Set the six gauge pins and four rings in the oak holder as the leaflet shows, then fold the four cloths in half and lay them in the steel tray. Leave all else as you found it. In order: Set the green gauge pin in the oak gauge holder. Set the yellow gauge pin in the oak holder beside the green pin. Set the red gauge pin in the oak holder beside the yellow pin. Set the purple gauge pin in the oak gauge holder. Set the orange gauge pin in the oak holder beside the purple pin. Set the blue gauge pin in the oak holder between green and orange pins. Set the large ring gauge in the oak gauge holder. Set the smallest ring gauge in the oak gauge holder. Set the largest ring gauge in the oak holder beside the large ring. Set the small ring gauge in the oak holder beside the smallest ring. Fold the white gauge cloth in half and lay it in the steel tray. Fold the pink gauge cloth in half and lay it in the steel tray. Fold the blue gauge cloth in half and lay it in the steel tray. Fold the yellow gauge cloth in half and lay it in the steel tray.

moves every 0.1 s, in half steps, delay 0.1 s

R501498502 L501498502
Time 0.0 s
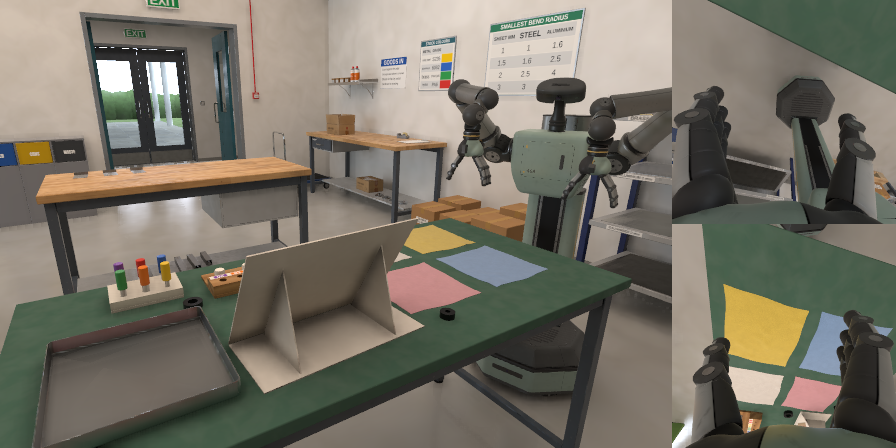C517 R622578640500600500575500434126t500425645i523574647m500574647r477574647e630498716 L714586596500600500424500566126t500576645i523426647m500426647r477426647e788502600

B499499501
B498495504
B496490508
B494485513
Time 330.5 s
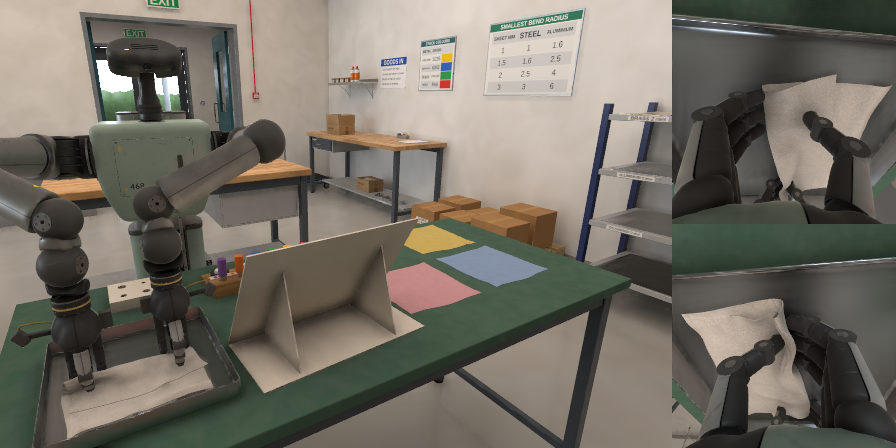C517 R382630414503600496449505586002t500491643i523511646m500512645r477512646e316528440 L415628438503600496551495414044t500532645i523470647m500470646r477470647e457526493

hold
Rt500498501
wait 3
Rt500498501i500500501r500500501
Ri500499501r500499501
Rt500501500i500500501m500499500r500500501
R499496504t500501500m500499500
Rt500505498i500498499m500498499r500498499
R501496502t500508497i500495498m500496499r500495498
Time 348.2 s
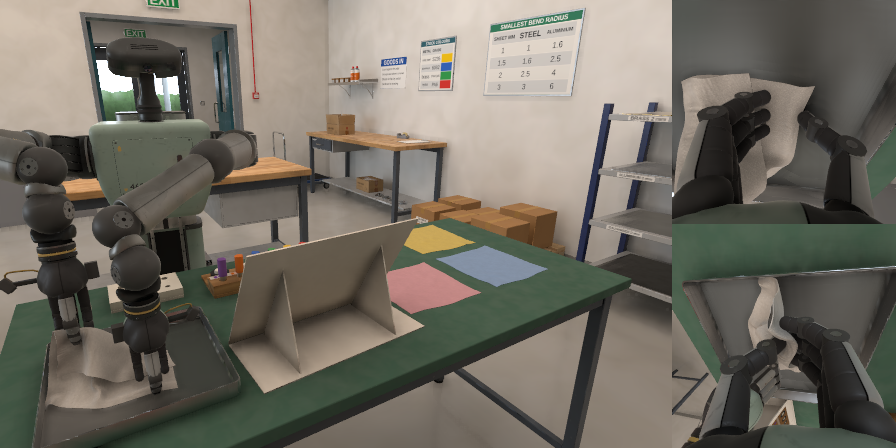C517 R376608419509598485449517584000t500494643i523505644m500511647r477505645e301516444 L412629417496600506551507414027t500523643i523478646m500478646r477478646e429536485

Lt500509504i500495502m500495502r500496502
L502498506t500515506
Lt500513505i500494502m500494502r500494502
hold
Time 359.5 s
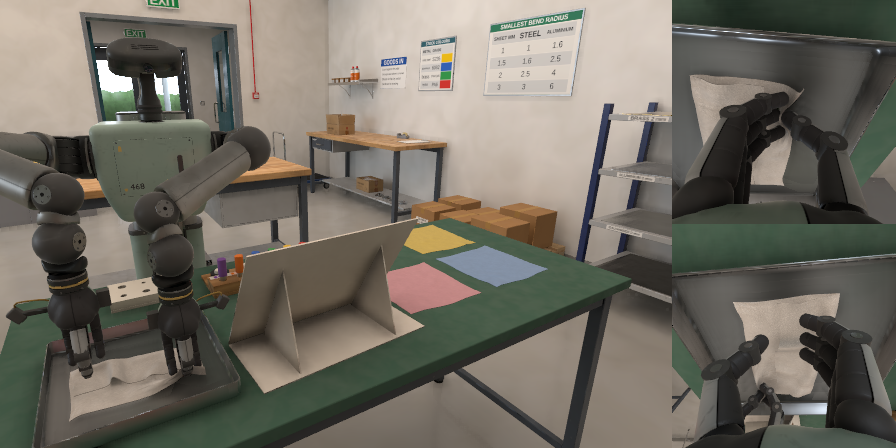C517 R383619413501600499449502586036t500473645i523526647m500526647r477526647e317521441 L426627422500600500551500414000t500506643i523496645m500489647r477496645e449530489

R511510487505500505500
R507516490505500503500
R507524490505500503500
R506526490505500503500
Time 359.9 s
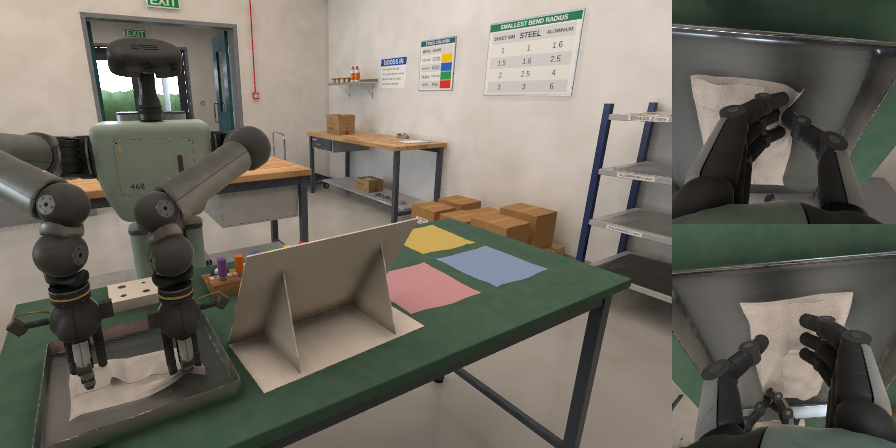C517 R385622410498600504449496586036t500473645i523526647m500526647r477526647e325524441 L426626423500600500551500414000t500506643i523496645m500489647r477496645e449530489

R507524494503500503500
R505518496
R504512499500500500500
hold
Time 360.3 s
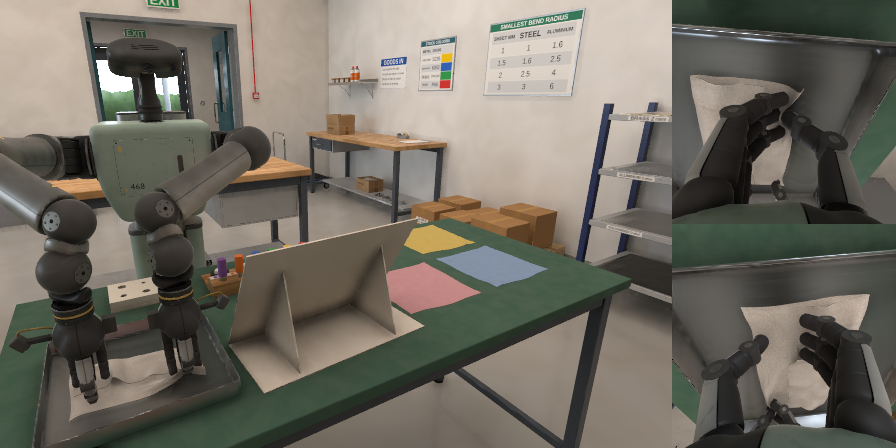C517 R386627408496600506449493586036t500473645i523526647m500526647r477526647e331528442 L426627422500600500551500414000t500506643i523496645m500489647r477496645e449530489

R499500502
hold
hold
R501498498
R504500491
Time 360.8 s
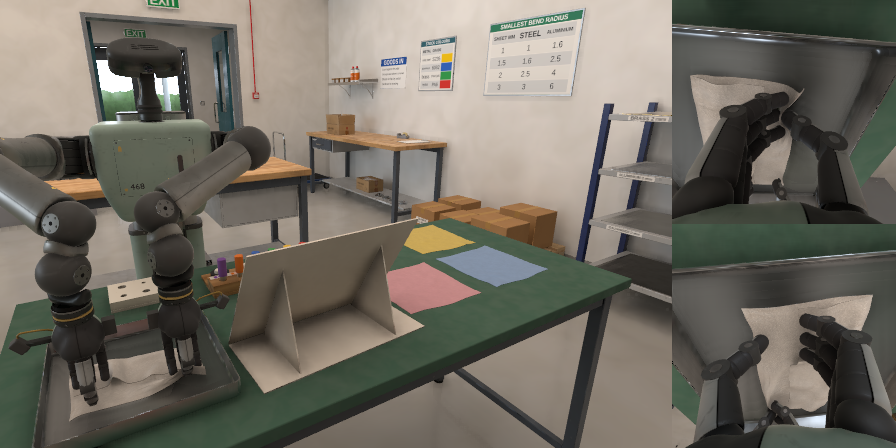C517 R386628408496600506449493586036t500473645i523526647m500526647r477526647e331528441 L426626423500600500551500414000t500506643i523496645m500489647r477496645e449530489

R503500487
R503502489
R503502495
R500504500
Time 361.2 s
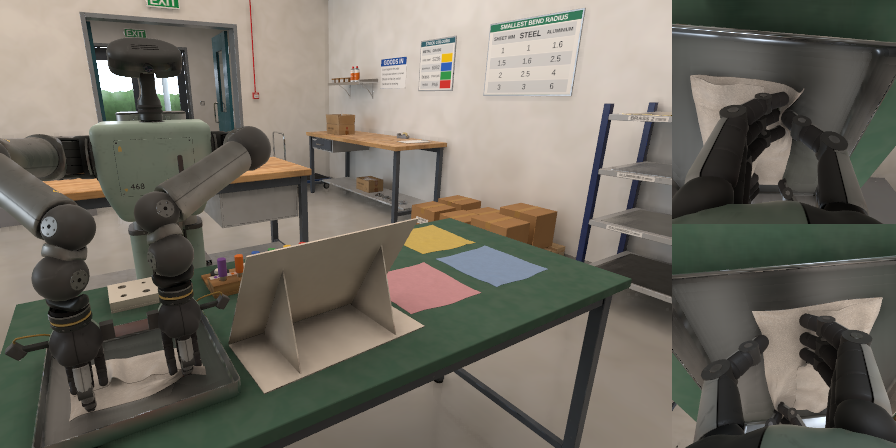C517 R387628405496600506449493586036t500473645i523526647m500526647r477526647e334529442 L426627422500600500551500414000t500506643i523496645m500489647r477496645e449530489

R499506502
R499506502
R501504504
R501504504
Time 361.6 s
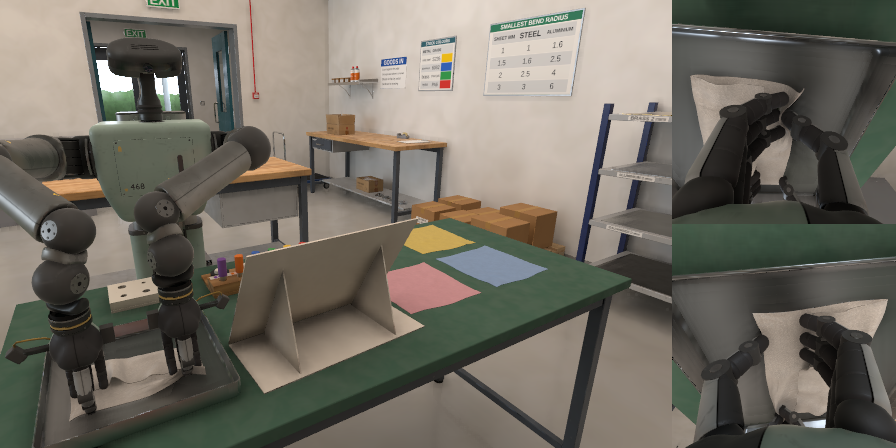C517 R387630404496600506449493586035t500473645i523526647m500526647r477526647e334530442 L426626423500600500551500414000t500506643i523496645m500489647r477496645e449530489

Rt500499500
R499504504
hold
R499504504502498501500t500498501
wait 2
Rt500500501i500498500m500498500r500499500
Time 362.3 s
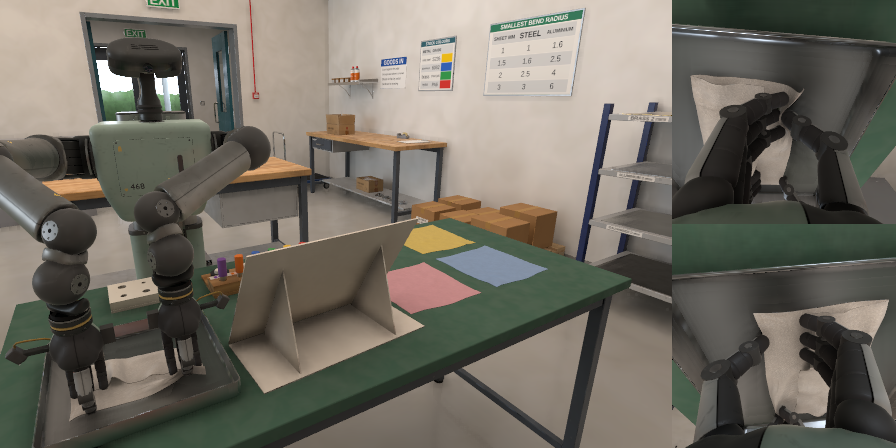C517 R387630404496600506449493586035t500473644i523526647m500526647r477526647e335530442 L426626423500600500551500414000t500506643i523496645m500489647r477496645e449530489

Rt500502500r500498500
Rt500506499i500496499m500496499r500496499
Rt500512496i500493498m500494498r500493498
Rt500514496i500492498m500493498r500492498
Rt500518493i500490497m500490497r500490497
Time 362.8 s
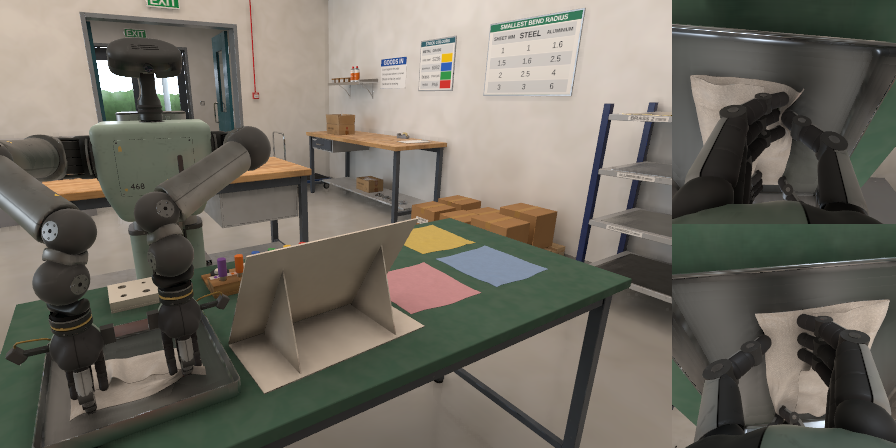C517 R387630404496600506449493586027t500478644i523522646m500522646r477522646e335530442 L426627423500600500551500414000t500506643i523496645m500489647r477496645e449530489

Rt500513496m500492499
Rt500505499i500496500m500496500r500496500
Rt500499502i500499501r500499501
Rt500494504i500502502m500502502r500502502
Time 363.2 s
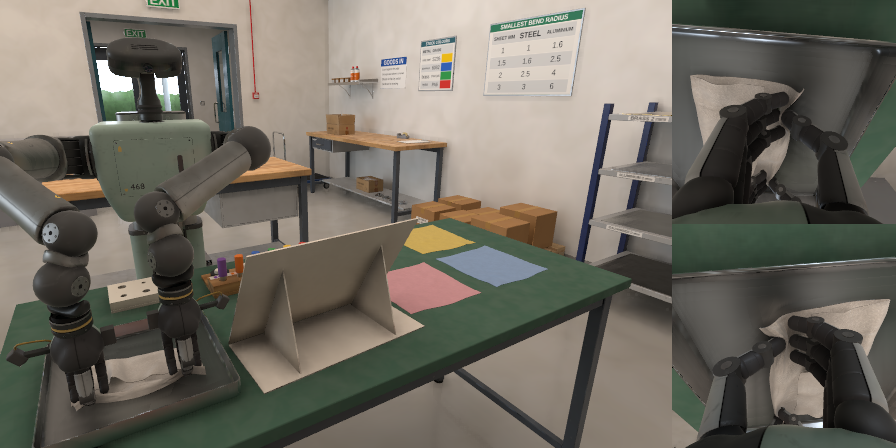C517 R387630404496600507449492585003t500493639i523513644m500513644r477513643e335531442 L426626423500600500551500414000t500506643i523496645m500489647r477496645e449530489

Rt500490505i500505502m500504502r500505502
Rt500488504i500506502m500506502r500506502
Rt500490503i500506501r500505501
Rt500490503i500504501
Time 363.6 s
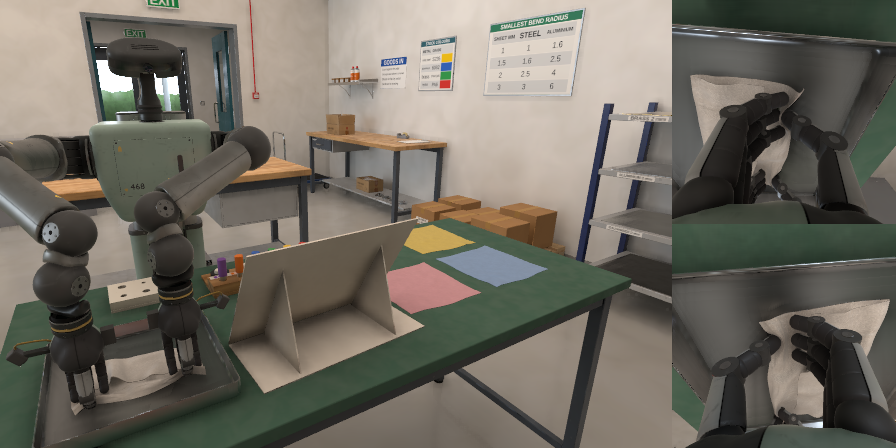C517 R387630404496600507449492585013t500486643i523517646m500517646r477517646e335531442 L426626423500600500551500414000t500506643i523496645m500489647r477496645e449530489

Ri500501500m500500501r500500501
Ri500499500m500499500r500499500
Rt500497502m500498500
Rt500500501m500498499r500498499
Rt500507498i500496499m500495498r500495499
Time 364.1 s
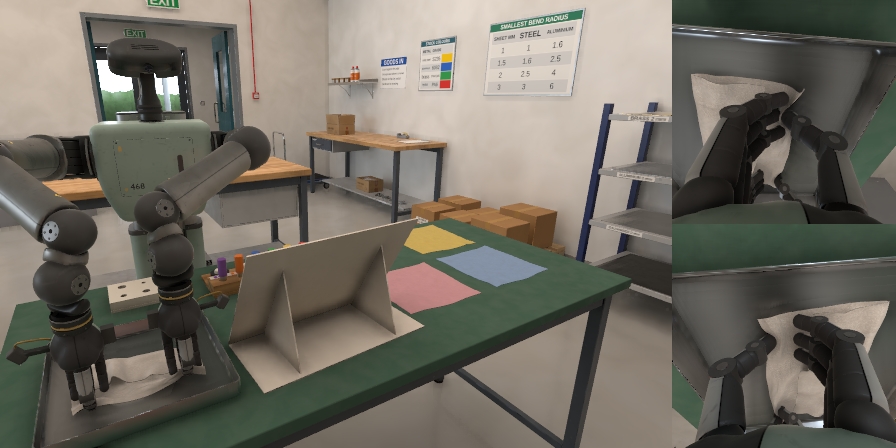C517 R387630405496600507449492585019t500482644i523519646m500518647r477518646e335530442 L426626423500600500551500414000t500506643i523496645m500489647r477496645e449530489

Rt500514495i500492498m500491497r500492498
Rt500518492i500489497m500489497r500490497
Rt500512495i500492498m500492498
Rt500502500i500498500m500498500r500498500
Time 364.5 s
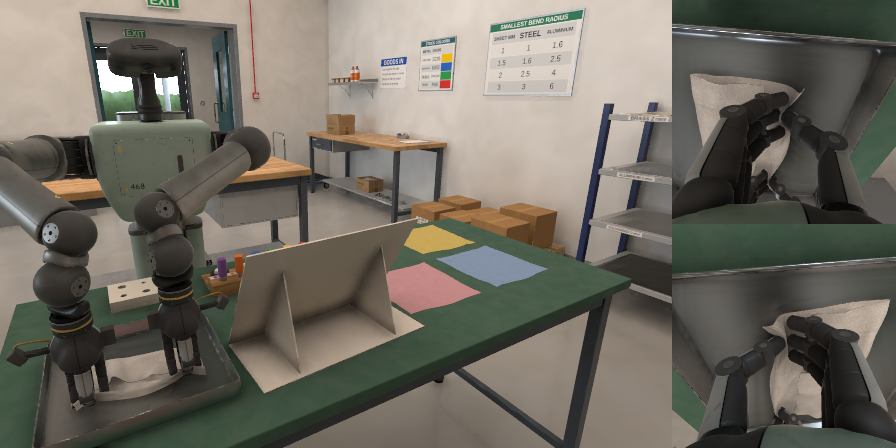C517 R387630404496600507449492585000t500494640i523511644m500511645r477510644e335531442 L426627422500600500551501414000t500506643i523496645m500489647r477496645e449530489

Rt500498502i500502501m500498500r500501501
Rt500496503i500503502m500499501r500503502
Rt500496503
Rt500496502i500502501
Rr500501501
Rt500497501
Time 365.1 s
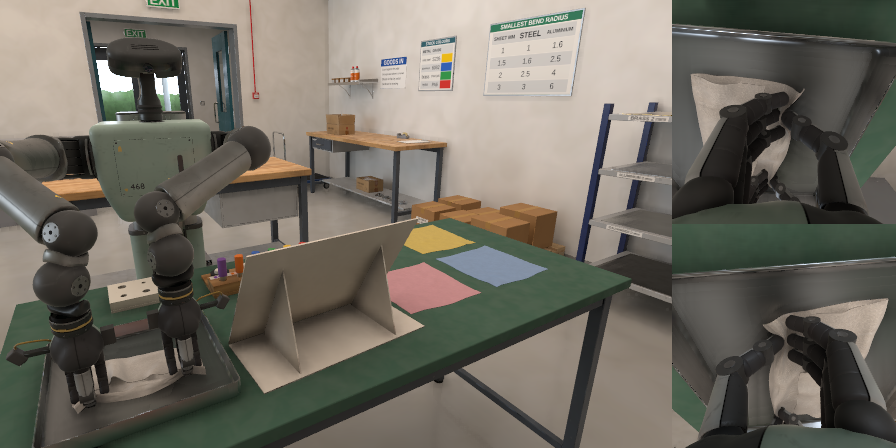C517 R387630404496600507449492585003t500490643i523512646m500511646r477511646e335531442 L426626423500600500551500414000t500506643i523496645m500489647r477496645e449530489

R499498502
R501496502i500501501m500501500
R501494502498502499500t500496501i500502501r500501500
R499492504m500502501r500502501
R499494504498500499500t500492501i500505500m500506500r500506500
R499494504t500496501i500502500m500503500r500503500
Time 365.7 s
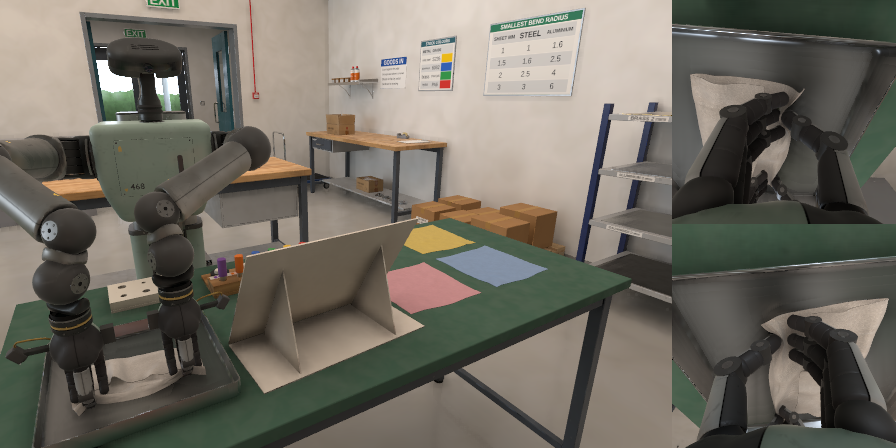C517 R387629404496600506449493586007t500487644i523513646m500512646r477512646e334530442 L426627423500600500551501414000t500506643i523496645m500489647r477496645e449530489

R499496502497500497500t500494501i500504500m500505500r500505500
R501496502495500497500t500498500i500502500m500502500r500502500
Rt500495500i500505500m500505500r500505500
R499496504498500499500t500498500i500502500m500502500r500502500
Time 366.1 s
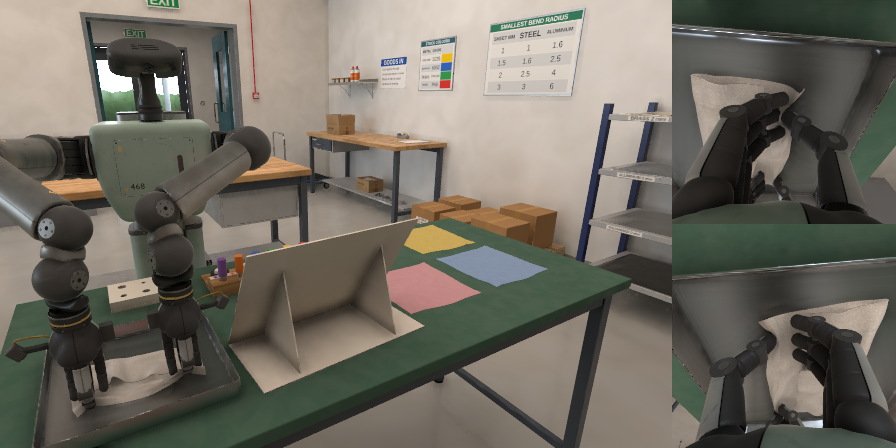C517 R387629404498600503449496586018t500481645i523517646m500517646r477517647e331529441 L426626423500600500551500414000t500506643i523496645m500489647r477496645e449530489

Rt500495500i500504500m500505500r500504500
R499498502t500493500i500507500m500507500r500507500
hold
hold
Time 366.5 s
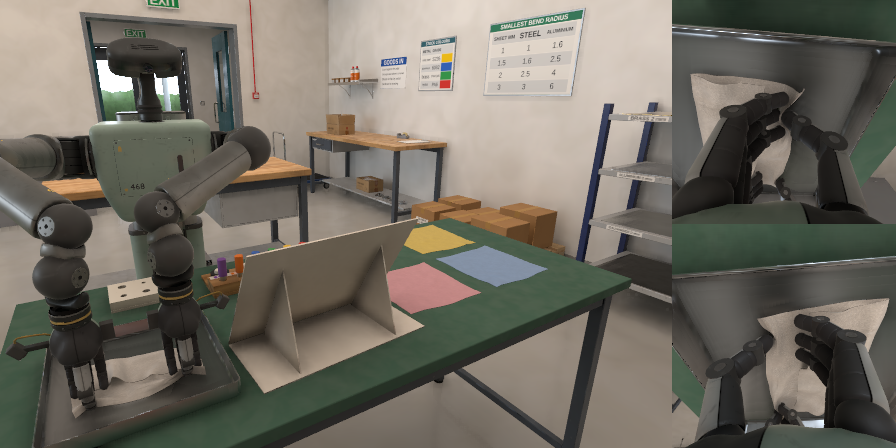C517 R387629405499600502449497586027t500477645i523522646m500522646r477522647e330529441 L426626423500600500551500414000t500506643i523496645m500489647r477496645e449530489

hold
hold
hold
hold
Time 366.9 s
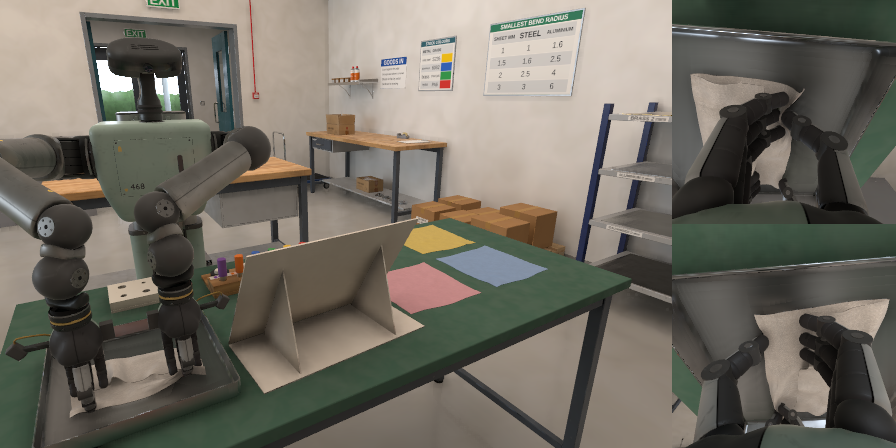C517 R387629405499600502449497586035t500473645i523526646m500526646r477526647e330529441 L426626423500600500551500414000t500506643i523496645m500489647r477496645e449530489

R501500502
R501502504
R501504504498500499500
R503506503
R501506504
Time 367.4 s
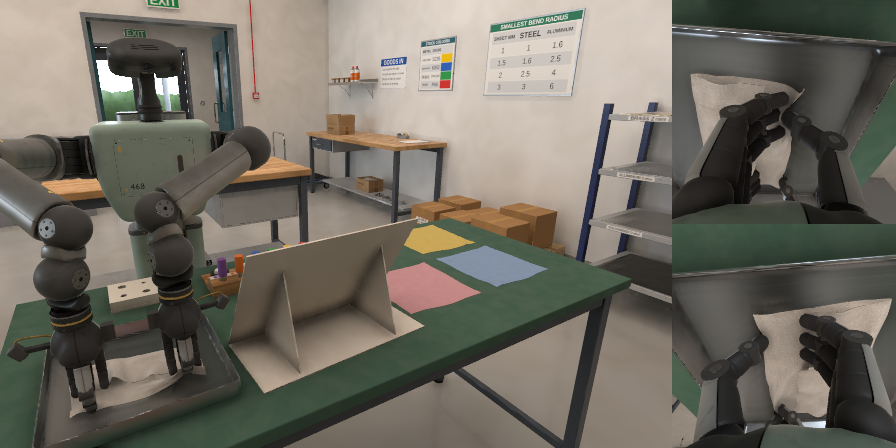C517 R387630405499600502449498586035t500473645i523526646m500526646r477526647e330530441 L426626423500600500551500414000t500506643i523496645m500489647r477496645e449530489

R501504504
hold
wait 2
Rt500506499i500498500m500498500r500497500
Rt500511497i500495499m500495499r500494499
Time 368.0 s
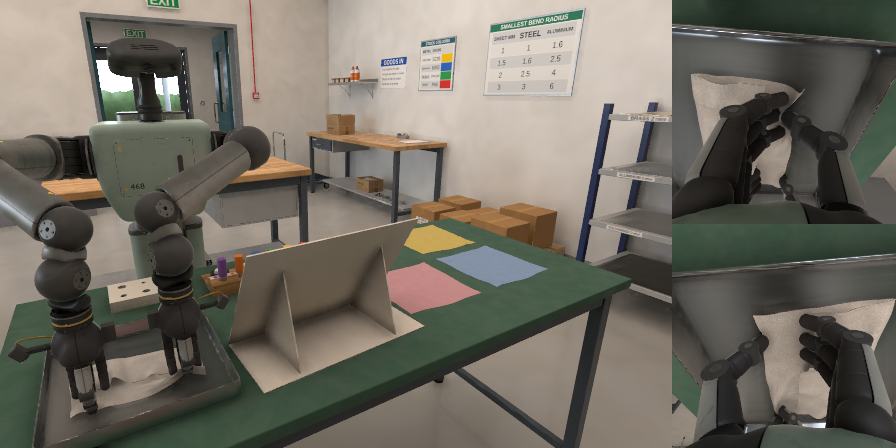C517 R387630405499600501449499586035t500473645i523526646m500526646r477526647e330530441 L426626423500600500551500414000t500506643i523496645m500489647r477496645e449530489

Rt500514496i500493499m500493499r500493498
Rt500514495i500492498m500492498r500492498
R501502502t500508498i500494499m500494499
Rt500503500i500497500r500496500
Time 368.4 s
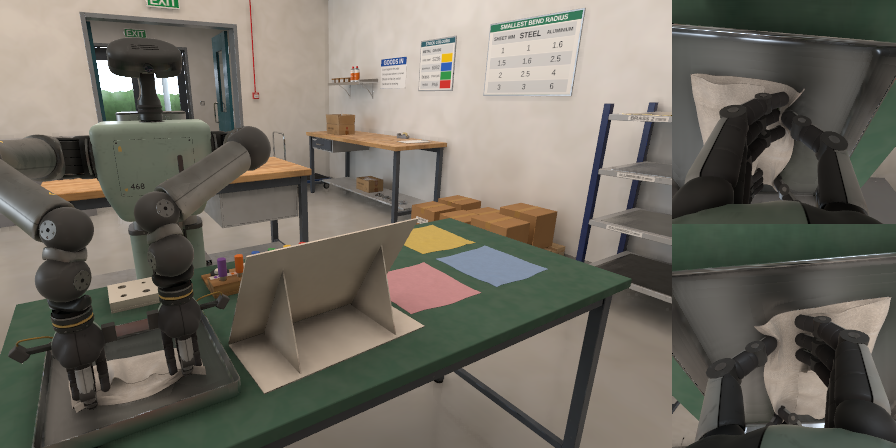C517 R388630405499600502449498586017t500485641i523520645m500520645r477519645e330530441 L426627423500600500551500414000t500506643i523496645m500489647r477496645e449530489

Rt500498502i500500501m500499501r500499501
Rt500497502
Rt500495502i500502501m500502501r500502501
Rt500493503i500502502m500503501r500503501
hold
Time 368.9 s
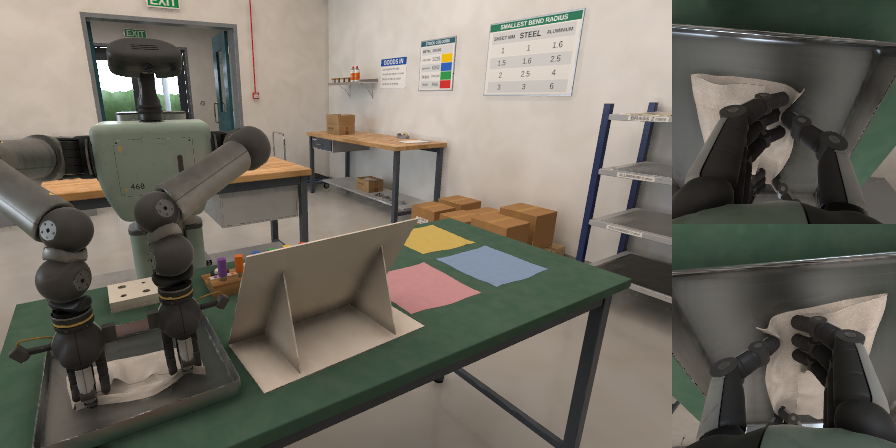C517 R388630405499600501449498586013t500486642i523517645m500516645r477516645e330530441 L426626423500600500551500414000t500506643i523496645m500489647r477496645e449530489

Rt500497502i500501502m500501501r500501501
Rt500502500i500501501r500499500
Rt500507498i500499500m500497500r500496499
Rt500510497i500497499m500495499r500495499
Rt500511496i500496499m500494499r500494499
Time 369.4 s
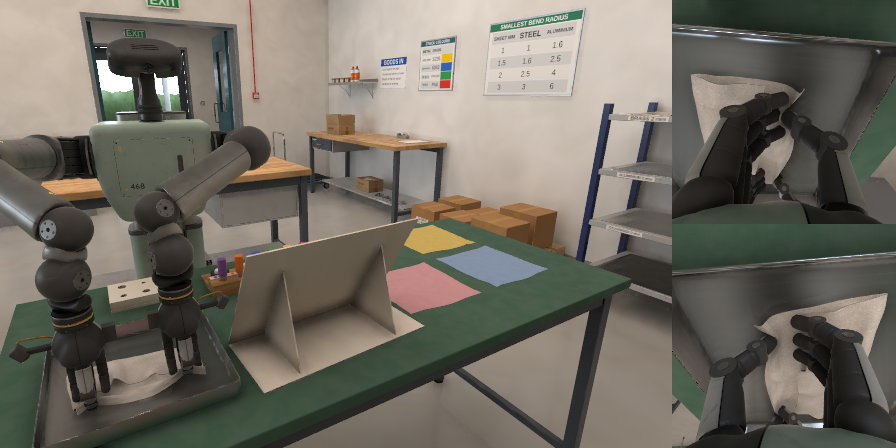C517 R388630405499600501449498586016t500484644i523516646m500517646r477517646e330530441 L426626423500600500551500414000t500506643i523496645m500489647r477496645e449530489

Ri500496499m500495499
Rt500503500i500498501m500498500
Rt500498502i500500501r500500501
Rt500496502m500501501
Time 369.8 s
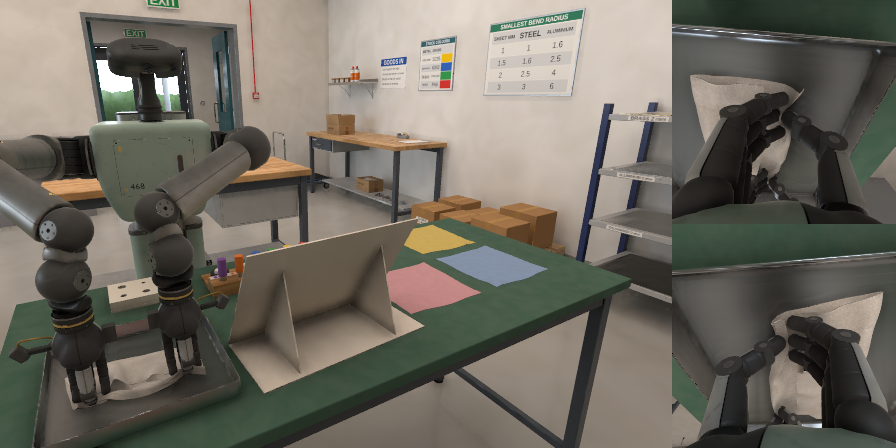C517 R388630405499600502449498586001t500493641i523512644m500512645r477511645e330530441 L426626423500600500551500414000t500506643i523496645m500489647r477496645e449530489

Rt500496502i500502501
Rr500501501
Rt500497502m500501501
Rt500497502r500502501
Rt500497502
R501500502m500501501
R500498500t500496501i500502501
R502498499t500495501i500503501m500503500r500503500
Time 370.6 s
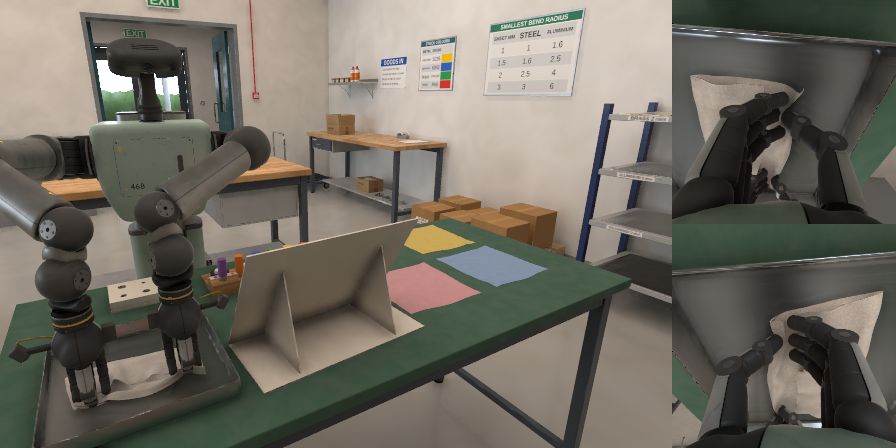C517 R388630405499600501449499586006t500489644i523513645m500513646r477512646e330530441 L426626423500600500551500414000t500506643i523496645m500489647r477496645e449530489

R502498499t500493501i500503501m500503500r500503500
R502498499t500492501i500505501m500505500r500505500
R501498498i500503501m500503500r500503500
Rt500492501i500504500m500504500r500504500
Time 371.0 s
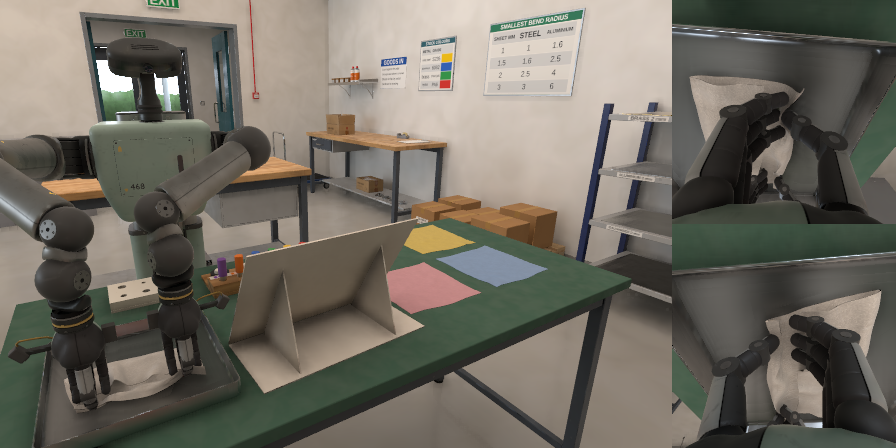C517 R388630404499600501449498586014t500484644i523516646m500516646r477516646e331530441 L426626423500600500551500414000t500506643i523496645m500489647r477496644e449530489

Ri500504500
Ri500504500
hold
Rt500499500i500503501
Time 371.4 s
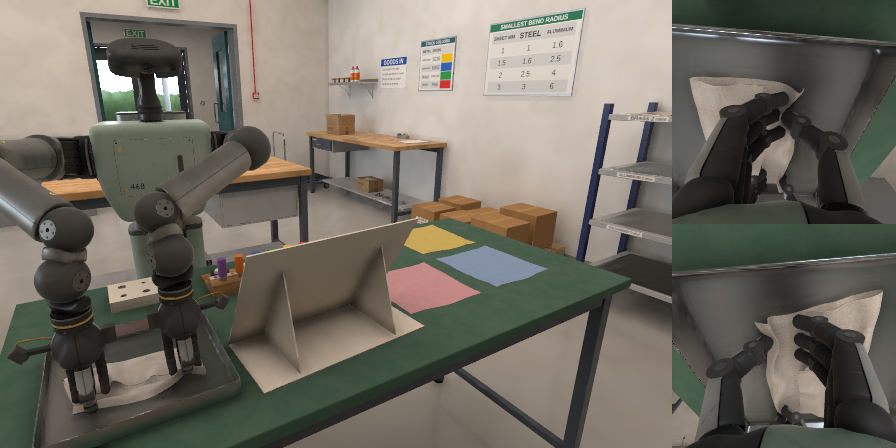C517 R388630403499600501449498586024t500478645i523519646m500520646r477519646e331530441 L426626423500600500551500414000t500506643i523496645m500489647r477496644e449530489

hold
Rt500505499i500499500m500498500r500498500
Rt500509497i500496499m500496499r500496499
R501498502t500514495i500493498m500494498r500494498
R502498499t500513495i500492498m500493498r500493498
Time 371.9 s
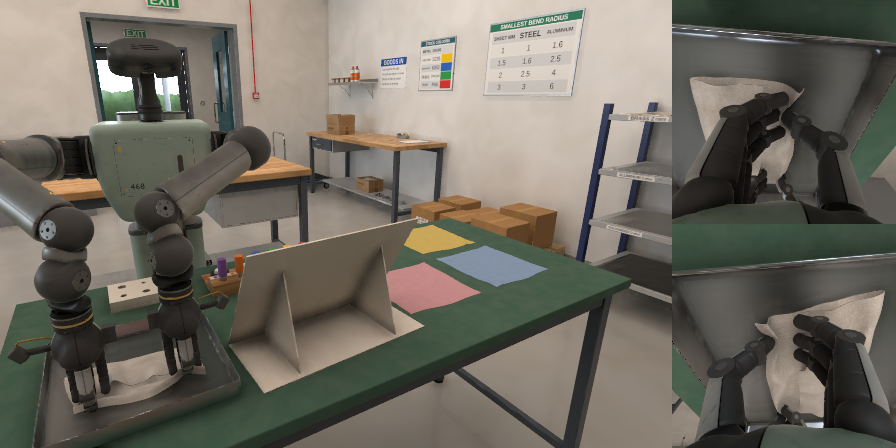C517 R388630403499600501449498586017t500482644i523519646m500517646r477517646e331530441 L426626423500600500551500414000t500506643i523496645m500489647r477496644e449530489

R502498499t500509497
R502498499t500492504i500503502m500503502r500504502
R502498499i500505502r500505502
R501500502
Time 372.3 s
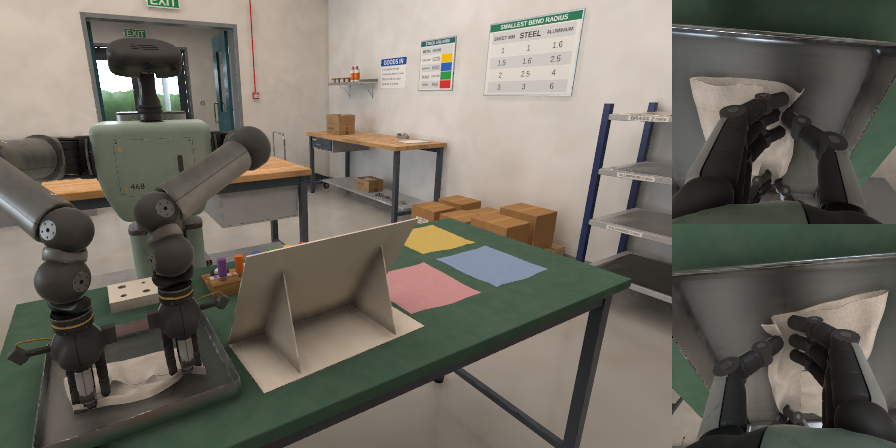C517 R389630403499600501449498586009t500488642i523515646m500514645r477515646e332530441 L426626423500600500551500414000t500506643i523496645m500489647r477496644e449530489

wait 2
Rm500501500
R501498502t500501500m500499500
hold
R501498502t500505498i500498499m500498499r500498499
R500498500t500508497i500496499m500496499r500496499
R502498499t500509497i500495499m500496499r500495499
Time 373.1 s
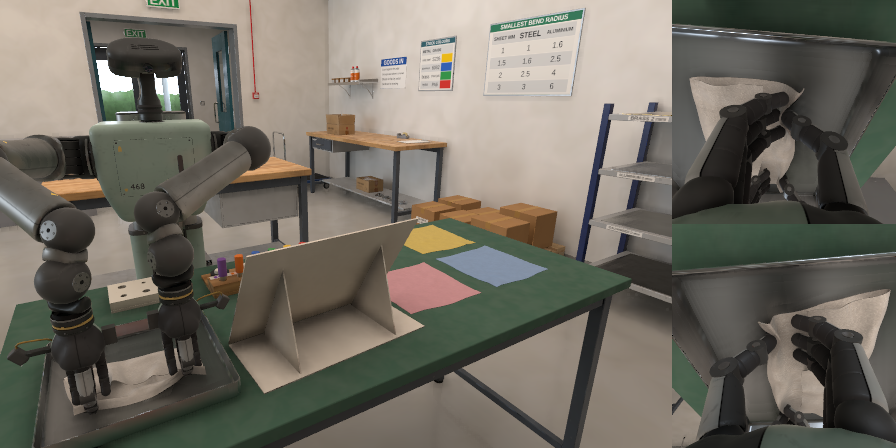C517 R389630403499600501449498586015t500483645i523517646m500516646r477517646e332530441 L426626422500600500551500414000t500506643i523496645m500489647r477496644e449530489

R502498499
R502498499t500505499i500497500m500497500
Rm500497499r500498499
Rt500503500i500498500r500498500
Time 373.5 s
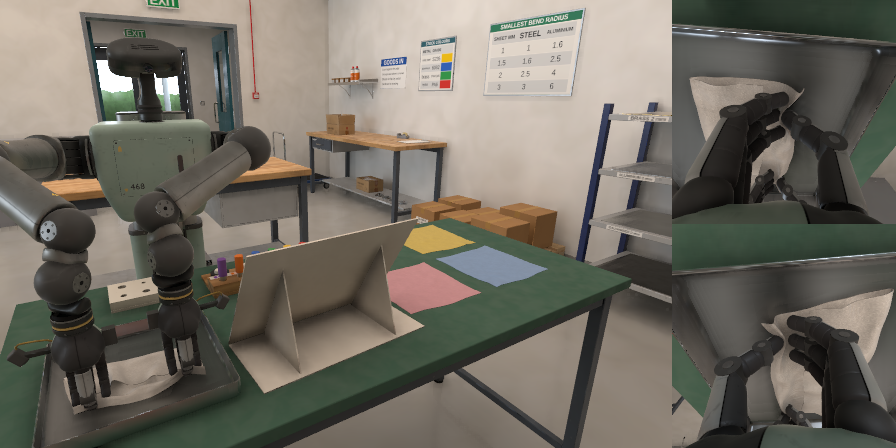C517 R389630402499600501449498586003t500491642i523512645m500512645r477512645e333531442 L426626423500600500551500414000t500506643i523496645m500489647r477496644e449530489

Ri500498500m500497500r500497500
Ri500498500m500497500
R499496502t500503499i500498499
Ri500498500m500496499r500498500
R501496502t500504499i500498500
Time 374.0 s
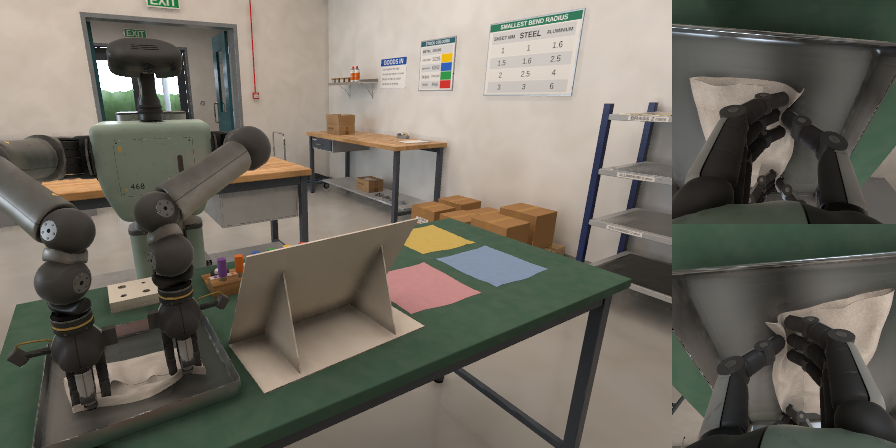C517 R389630402499600501449498586001t500492642i523510645m500511646r477509645e333530442 L426626423500600500551500414000t500506643i523496645m500489647r477496644e449530489

R501496502r500498500
Ri500498500m500495499
R499496504t500505499r500498500
Rt500505498
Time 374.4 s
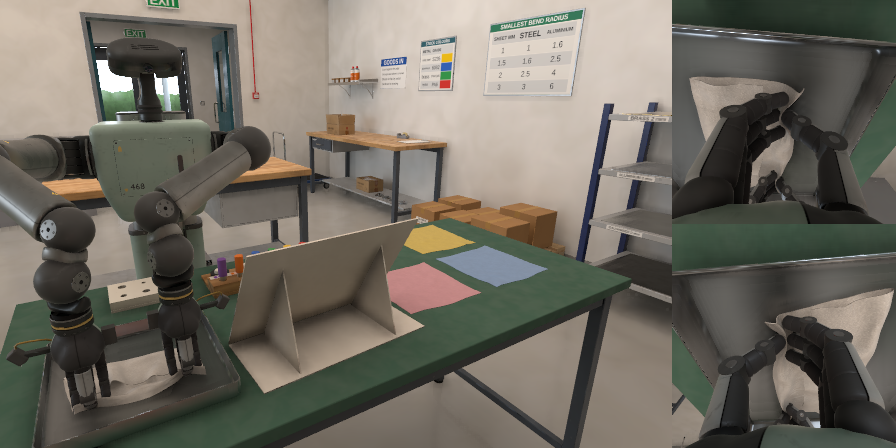C517 R389629402499600501449498586001t500493643i523507645m500511646r477507645e333530442 L426626423500600500551500414000t500506643i523496645m500489647r477496644e449530489

Ri500498500m500494498
Rt500506498m500493498r500498500
hold
R501496502
R501494502i500498499m500492497
R498492501t500506497r500499499 L501496502
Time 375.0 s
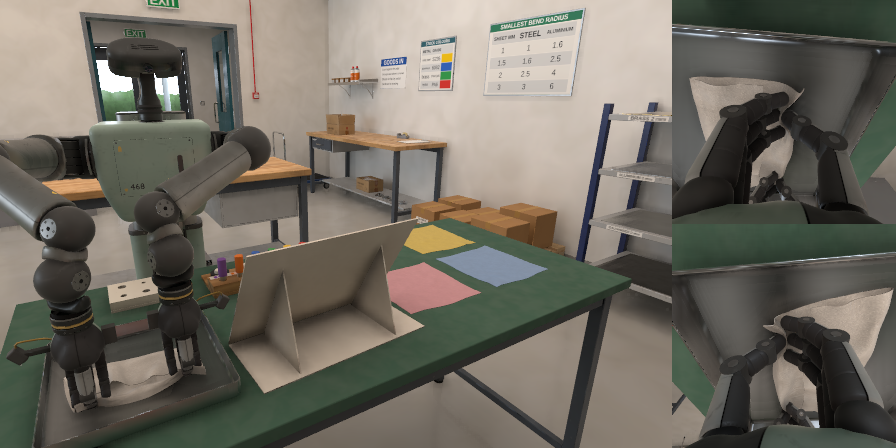C517 R390629402499600501449498586000t500493644i523506645m500512647r477505645e333530442 L426626423500600500551500414000t500506643i523496645m500489647r477496644e449530489

R498488501498500499500 L501494502498500499500
R500486500 L500494500
R500484500496500499500 L500492500498500499500
R500484500495500497500 L500492500496500499500
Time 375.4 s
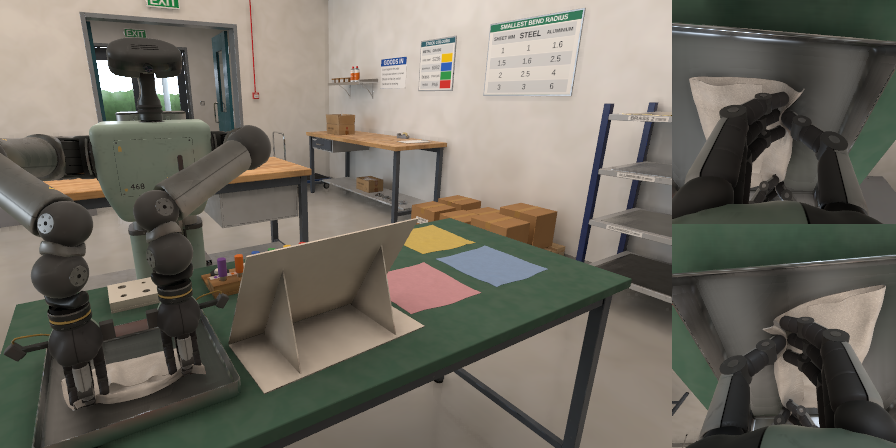C517 R389626401500600499449501586000t500493644i523505645m500512647r477505644e332528442 L426625422501600499551499414000t500506643i523496645m500489647r477496644e449529489

R498484499497500497500 L500490500495500497500
R499482496495500497500 L500486500
R499480496495500497500 L499482498495500497500
R499478498495500497500 L500480500
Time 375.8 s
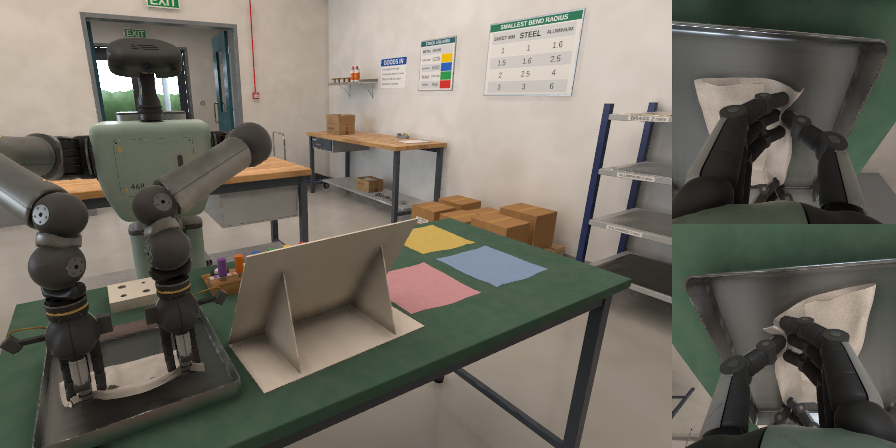C517 R389623400502600496449504586000t500493644i523505645m500512647r477505644e329527441 L426623421502600497551496414000t500506643i523496645m500489647r477496644e450528490

R500476500 L500478500496500499500
R499476498496500499500 L500476500496500499500
R499476498495500497500 L500476500497500497500
R498478499 L500478500497500497500
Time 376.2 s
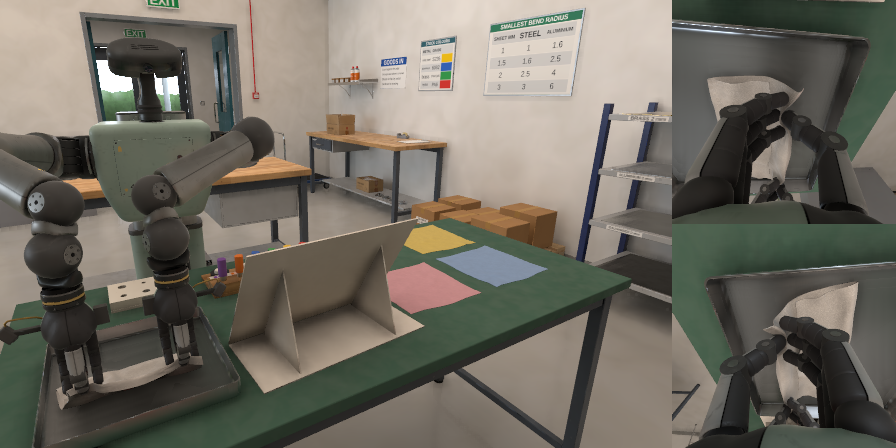C517 R389618399504600493449508586000t500493644i523504645m500512647r477505644e327524442 L426619420503600493551492414000t500506643i523496645m500489647r477496644e451525491

R498482499498500499500 L500480500
R500484500498500499500 L500482500
R501488502 L501488502498500501500
R501492502 L501492502
